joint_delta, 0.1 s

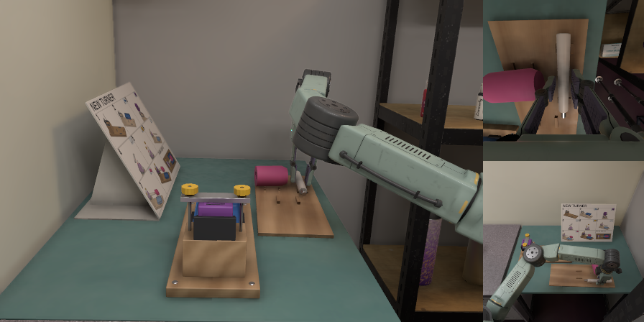R joints 21 108 89 76 78 96 -10, 539 -513 36, 8 0 -100, -100 -5 -8, 27. Torso joints 608. Base. Camera 636 628 392, 5 -96 -27, -100 -6 3

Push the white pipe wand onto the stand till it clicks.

R499496503505503494498500
